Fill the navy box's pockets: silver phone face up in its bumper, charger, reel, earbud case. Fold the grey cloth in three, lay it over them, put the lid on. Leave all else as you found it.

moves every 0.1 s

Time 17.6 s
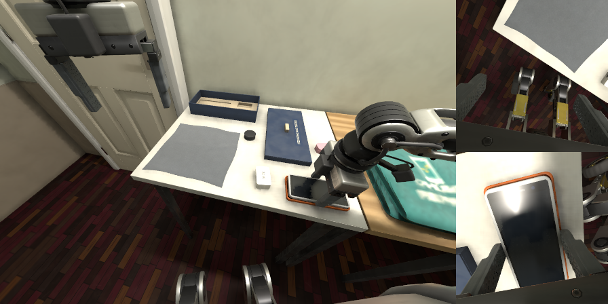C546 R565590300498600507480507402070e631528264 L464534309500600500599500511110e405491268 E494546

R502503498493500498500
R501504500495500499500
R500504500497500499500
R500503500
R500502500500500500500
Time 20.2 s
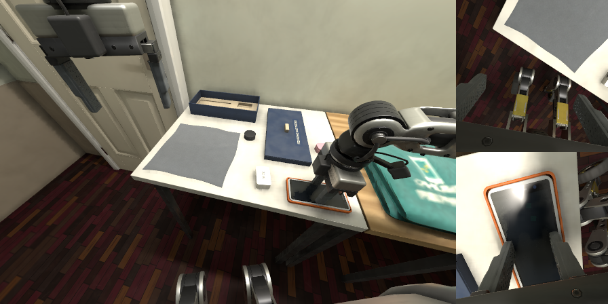C546 R566591300500600500480500402045e629527267 L464534309500600500599500511110e405491268 E494546

R500492500
R500492500
hold
R500499500
hold
hold
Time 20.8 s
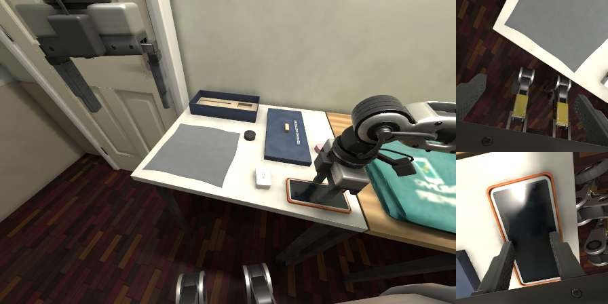C546 R566589300500600500480500402045e629527267 L464534309500600500599500511110e405491268 E494546

hold
hold
R500500501
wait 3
R500491500
R500481500
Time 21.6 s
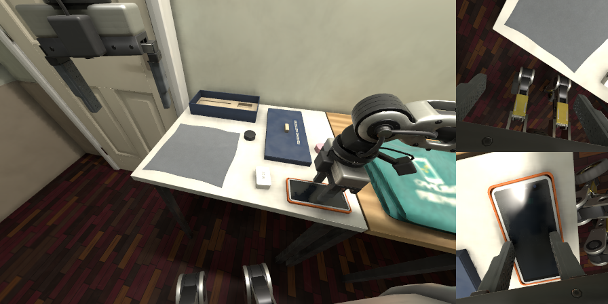C546 R566587300500600500480500402045e629526267 L464534309500600500599500511110e405491268 E494546

R500474500
R500472500
R500476500
R500484500
R500492500
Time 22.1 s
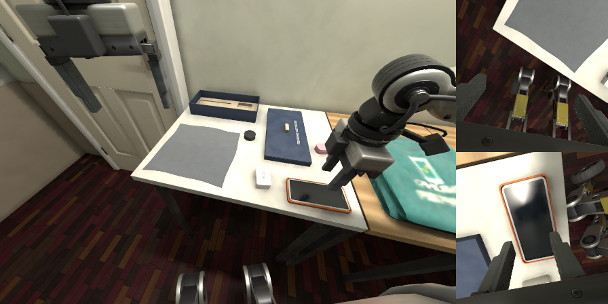C546 R566575300500600500480500402045e629523266 L464534309500600500599500511110e405491268 E494546

hold
hold
hold
B505500502
B517500508
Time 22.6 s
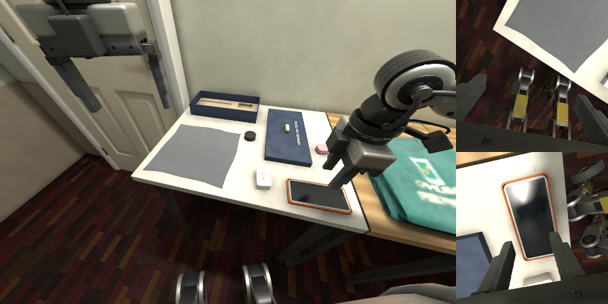C546 R566574300500600500480500402045e629523266 L464534309500600500599500511110e405491268 E494546

B532500516
B544501522
B547501523
B541501521
B529501515
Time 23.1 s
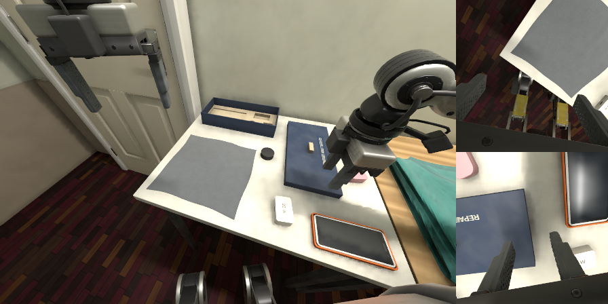C546 R566574300500600500480500402045e630523264 L464534309500600500599500511110e406491267 E494546

hold
B501500495
B497500484
B499500474
B500500464
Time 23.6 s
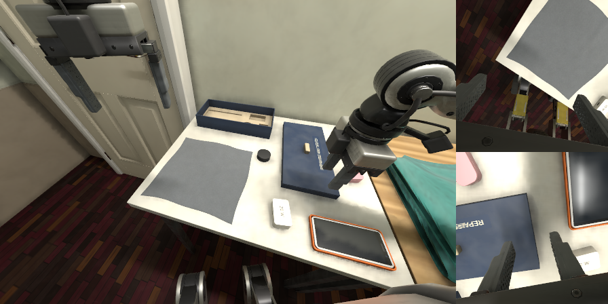C546 R566574300501600500480500402045e629523268 L464534309500600500599500511110e404491267 E494546

L501500500 B500500455
R501500500 B500500446
B501500439
L500500501 B501500433
B500500428
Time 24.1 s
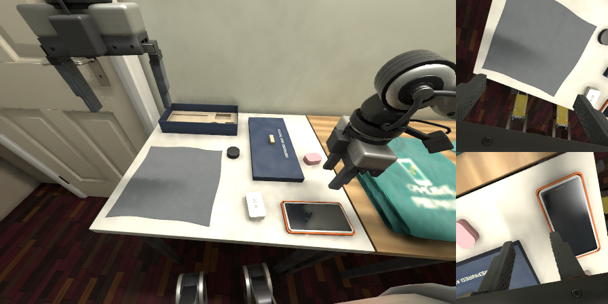C546 R566574300500600500480500402045e628523270 L464534309500600500599500511110e404491265 E494546

R501500499 L501500500 B500500424
B500500422
B500500422
B500500423
B500500426
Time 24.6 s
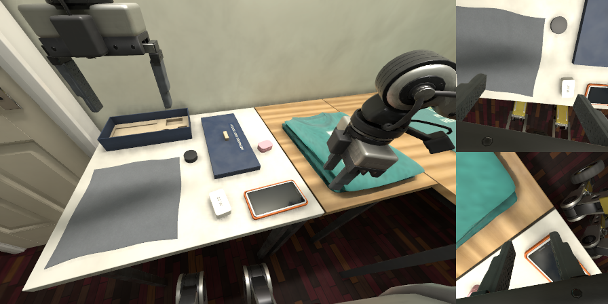C546 R566574300500600500480500402045e628523269 L464534309500600500599500511110e404491266 E494546

B500500429
B500500434
B500500441
R499500500 B500500449
L499500500 B500500457
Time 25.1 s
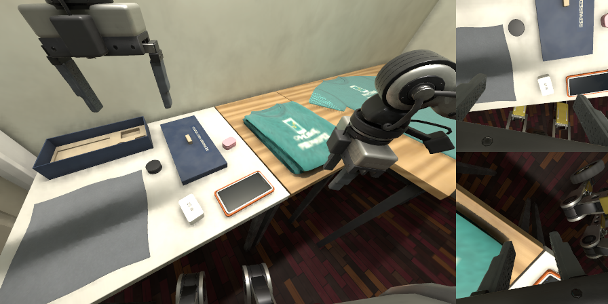C546 R566574300500600500480500402045e629523266 L464534309500600500599500511110e405491268 E494546

B500500466
B500500477
L499500499 B500500488
R499500501
hold
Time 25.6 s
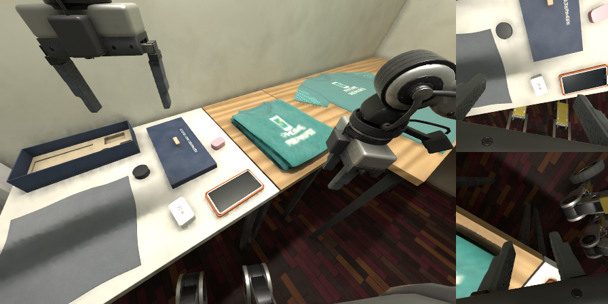C546 R566574300500600500480500402045e629523266 L464534309500600500599500511110e405491268 E494546

hold
hold
L507507498500505500500
L516515496500512500495
L525524495500518500500
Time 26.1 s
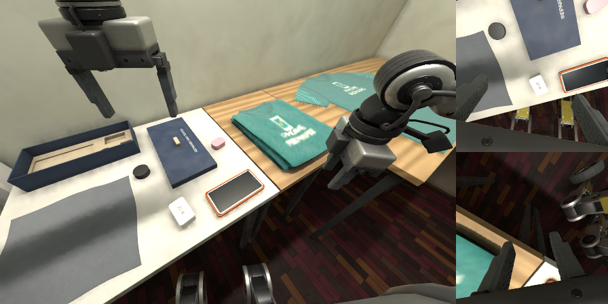C546 R566574300500600500480500402045e629523267 L468539308500600500600500499105e406492270 E494546

L530529494500522500500
L533532493500524500500
L534533492500525500494e521508521
L535533492500525500500e523509521
L535533492500525499497e525512521
